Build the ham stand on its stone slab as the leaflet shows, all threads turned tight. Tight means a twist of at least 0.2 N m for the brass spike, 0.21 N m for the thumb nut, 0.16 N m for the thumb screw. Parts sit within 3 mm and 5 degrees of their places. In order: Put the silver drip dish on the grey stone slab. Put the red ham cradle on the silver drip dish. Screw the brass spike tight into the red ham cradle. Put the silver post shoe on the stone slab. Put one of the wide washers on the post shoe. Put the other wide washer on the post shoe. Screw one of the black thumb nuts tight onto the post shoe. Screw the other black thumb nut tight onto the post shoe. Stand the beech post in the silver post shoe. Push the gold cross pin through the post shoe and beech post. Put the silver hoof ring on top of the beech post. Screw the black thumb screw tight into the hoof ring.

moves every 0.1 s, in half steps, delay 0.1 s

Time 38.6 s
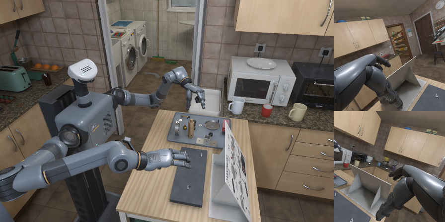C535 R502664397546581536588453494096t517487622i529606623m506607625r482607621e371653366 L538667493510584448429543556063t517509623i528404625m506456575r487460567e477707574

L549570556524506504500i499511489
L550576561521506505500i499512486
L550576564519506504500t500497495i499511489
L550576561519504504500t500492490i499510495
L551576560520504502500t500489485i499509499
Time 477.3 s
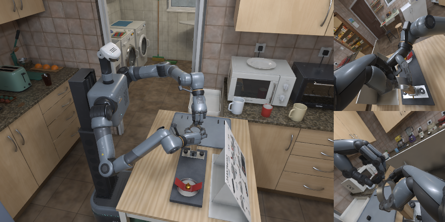C535 R537699486521531593598499478061t517506624i527584624m506584624r486543557e423730449 L538685489499600500483500599018t525469623i525432625m506437623r487458558e496656590

Ri500483498m499485497 Lt501500500i500499500m500501500r500501501
Rt502536494i500483498m499485497 Lt500501500i500499500m500499500r500501501
Ri500483498m499485497 L496500502502496501500t500501500i500498500m500498500
Ri500483498m499485497 L497500500503462500500t499502500i500498500m500498500
Ri500483498m499485497 L498500499503424500500t499503500i500496500m500496500
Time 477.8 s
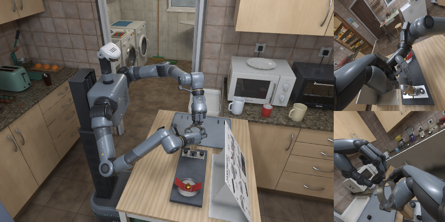C535 R537699486520531593598499479061t516506624i527584625m506585624r486543557e424729449 L538685489499600500483500599023t527472623i526430625m506435624r487459558e496656590

Ri500483498m499484497 L497500498501400498500i500498500
Ri500483498m499484497 L498500499500392497500t500502500i500500499e478448487
Ri500483498m499484497 L500500497500390497500i500501500
Ri500483498m499484497 L502500497501394498500t498502500r500500502
Ri500483498m499484497 L504500498501428498500t496502500m500499500r500500504e473480445
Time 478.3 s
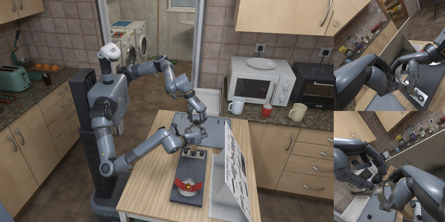C535 R538699486520531593598499480061t516507624i527584625m506585624r486543557e424729449 L538684488499600500414499550029t526475623i526428624m506431624r487459558e492645589

Ri500483498m499484497 L503500500501470498500t494502501m500498501r500500505
Ri500483498m499484497 L502498504501492498500t494502501r500500505
Ri500483498m499484497 Lr500500504
Rt504536494i500483498m499484497 Lt497500500
Ri500483498m499484497 Lr500500502
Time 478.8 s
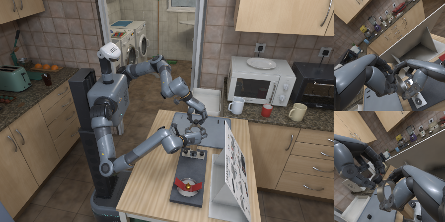C535 R538699486520531593598499480061t516507624i527584625m506585624r486543557e424729449 L538684488499600500402499520032t519478624i526428625m506429624r487459565e488642581

Ri500483498m499484497 Lt499500500
Ri500483498m499484497
Ri500483498m499484497 Lt500495500i499505500m500504500
Ri500483498m499484497 Lt500489500i499511500m500510500
Ri500483498m499484497 Lt500493498i500504499m500503499
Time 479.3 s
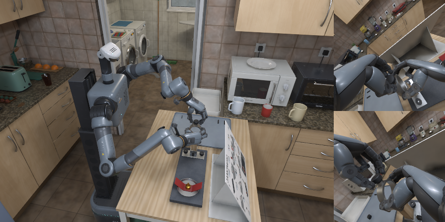C535 R538699486520531593598499480061t516507624i527584625m506585624r486543557e424729449 L538684488500600500402499520030t517477624i526429625m506430625r487459567e488642581

Ri500482498m499484497 Lt501483495i499507497m500506497r500500497
Ri500483498m499484497 Lt503471488i499512495m500511494
Ri500482498m499484497 Lt504467487i499516495m500514494r500500497
Ri500482498m499484497 Lt504468487i499517495m500515494r500500497
Ri500482498m499484497 Lr500500497
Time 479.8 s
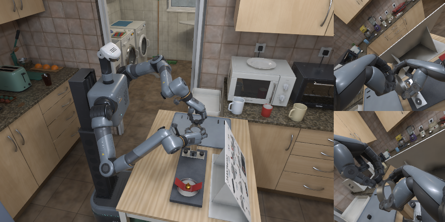C535 R538699486520531593598499480061t517507624i527584625m506585624r486543557e424729449 L538684488499600501402499520021t517471623i525433624m506434624r487459564e488642581

Rt502536494i500482498m499484497 Lr500500497
Ri500482498m499484497 Lr500500497
Ri500482498m499484497
Ri500482498m499484497 L500500500500506500500r500499497
Ri500482498m499484497 L499500502500516500500
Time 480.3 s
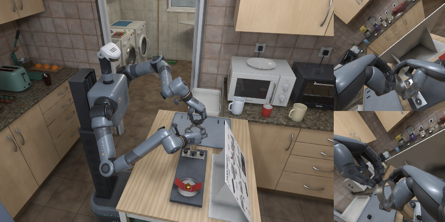C535 R538699486520531593598499480061t517507624i527584625m506585624r486543557e424729449 L538684488499600500402499520020t517471623i525434624m506434624r487459559e488642581

Ri500482498m499484497 L499500502500526500500
Ri500482498m499484497 L499500502500530500500r500499499
Ri500482498m499484497 L499500502500530500500
Ri500482498m499484497 L500500500500530500500
Ri500482498m499484497 L498500499499528502500
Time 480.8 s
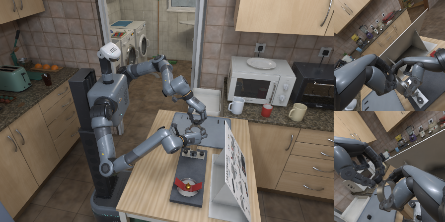C535 R538699486520531593598499479061t517507624i527584625m506585624r486543557e424729449 L538684488500600501408500540020t520471623i525433625m506436624r486458557e491644587

R500500500500500500500i500482498m499484497 L500500500500494500500t498469487i499518494m500512495
Ri500482498m499484497
Ri500482498m499484497
Ri500482498m499484497
Ri500482498m499484497
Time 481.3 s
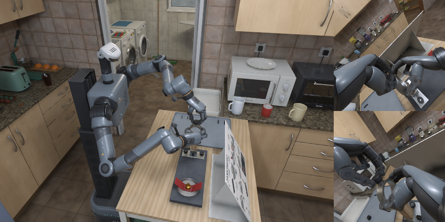C535 R538699486521531593598499479061t517507624i527584625m506585624r486543557e424729449 L538684488500600501409500542020t521470623i525433625m506436624r486458557e491644587

Ri500482498m499484497 Lt498478492i499513496m500509496
Ri500482498m499484497 Lt499493498i500504499m500503499
Ri500482498m499484497 Lt500501500i500499500m500499500
Ri500482498m499484497 Lt500501500i500499500m500499500
Ri500482498m499484497 Lt499501500i500498500m500498500
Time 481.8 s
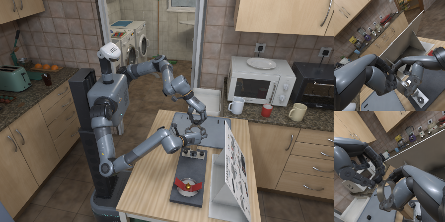C535 R538699486521531593598499479061t517507624i527584625m506585624r486543557e424729449 L538684488500600501409500542022t521472623i525432625m506435624r486458557e491644587

Ri500482498m499484497 Lt499502500i500498500m500497500
Ri500482498m499484497 Lt499507500i501494500m500493500r500501502
Ri500482498m499484497 Lt497511500i501493500m500489500r500501505
Ri500482498m499484497 Lt497508500i500496500m500493500r500502506
Ri500482498m499484497 Lt497504500r500501506
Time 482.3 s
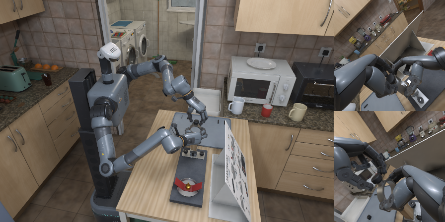C535 R538699486520531593598499479061t516507624i527584625m506585624r486543557e424729449 L538684488500600501410500543040t519481624i526424625m506425624r487459560e491644587

Ri500482498m499484497 Lt498500500r500501505
Ri500482498m499484497
Rt502525497i500488499m499489498 Lr500500502
Rt500507500i500496500m500497500
Rt500499500i500501500m500501500
Rt500499500i500501500m500501500
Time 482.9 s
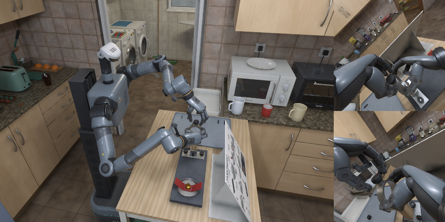C535 R538699486520531593598499479063t516505624i527585625m506585625r486543557e424729449 L538684488500600501410500543042t517482624i526424625m506424624r487460566e491644587

Rt500499500i500502500m500502500
Rt500499500i500502500m500502500
Rt500495500i501506500m500506500r500499502
Rt500491500i501511500m500511500r500499505
Rm500509500r500499505
Rt501497500r500499506
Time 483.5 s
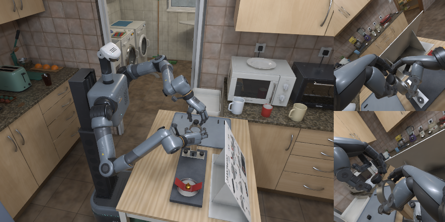C535 R538699486520531593598499479082t516497624i528595625m506595625r487542560e424729449 L538684488500600501410500543042t517482624i526424625m506424624r487460566e491644587

Rr500499505 L499492502
Rr500499504 L498466503
L492442509
L478438521
R498496496 L465452536e494466540
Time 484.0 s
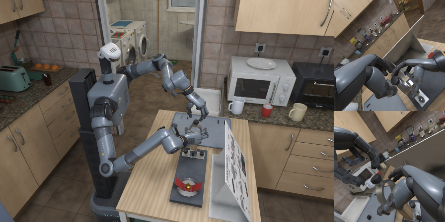C535 R538699486520531593598499479086t517496624i528598625m506598625r487540566e424729449 L537676490500600501410500543042t517482624i526424625m506424624r487460566e490642587

R494490474 L457466548
R489484453 L453478553
R488482443 L452484552
R489480439 L455486547
R489480439 L472492527
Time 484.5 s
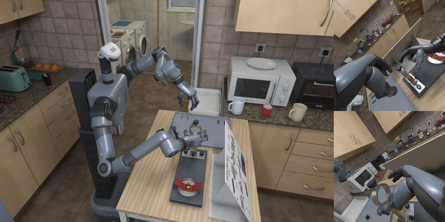C535 R535695476520531593598499479086t517496624i528598625m506598625r487540566e423727447 L525669503501600500410500543042t517482624i526424625m506424624r487460566e490635602

R488480440 L492498509
R490480442
R492482445
R495490469
R497496491 L499500502
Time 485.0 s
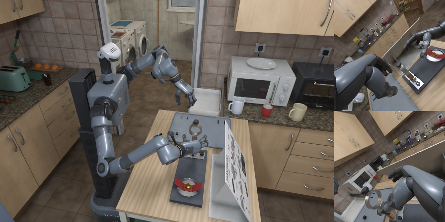C535 R532690461520531593598499479086t517496624i528598625m506598625r487540566e423723444 L523668505500600501410500543042t517482624i526424625m506424624r487460566e489635606

hold
hold
hold
hold
hold
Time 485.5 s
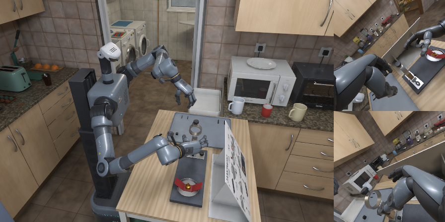C535 R532690460520531593598499479086t517496624i528598625m506598625r487540566e423723443 L523668505500600501410500543042t517482624i526424625m506424624r487460566e489635605

hold
hold
hold
hold
hold
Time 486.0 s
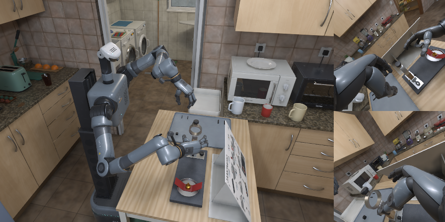C535 R532690460520531593598499479086t517496624i528598625m506598625r487540566e423723443 L523668505500600501410500543042t517482624i526424625m506424624r487460566e489635605

hold
hold
hold
hold
hold
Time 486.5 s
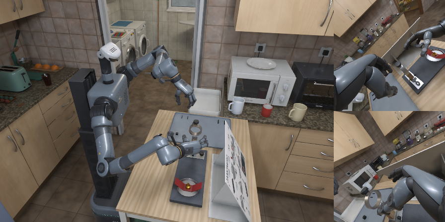C535 R532690460520531593598499479086t517496624i528598625m506598625r487540566e423723443 L523668505500600501410500543042t517482624i526424625m506424624r487460566e489635605

done
